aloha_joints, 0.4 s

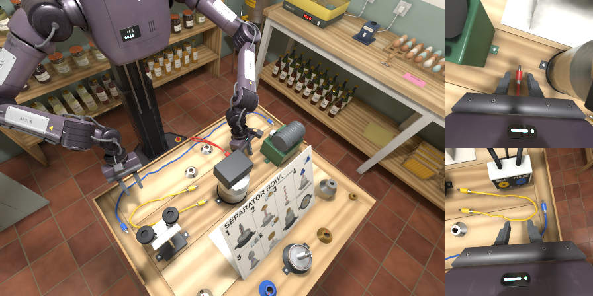R joints 5 59 -21 118 -65 -51 -68, 450 -296 129, 44 -8 -90, -11 -99 4, 36. L joints 58 29 -80 76 -56 -44 -48, 593 144 66, 41 9 -91, 21 -98 0, 36. Torso joints 869. Base. Camera 851 -305 867, -37 41 -83, 67 74 7
[1.018, 0.514, -1.398, 1.331, -0.980, -0.763, -0.837, 0.33, 0.085, 1.021, -0.360, 2.061, -1.126, -0.882, -1.188, 0.33, 0.869, 0.000, 0.000, 0.000]

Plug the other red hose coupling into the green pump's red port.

[1.009, 0.506, -1.412, 1.310, -0.945, -0.758, -0.857, 0.33, 0.086, 1.020, -0.360, 2.059, -1.128, -0.882, -1.188, 0.33, 0.869, 0.000, 0.000, 0.000]
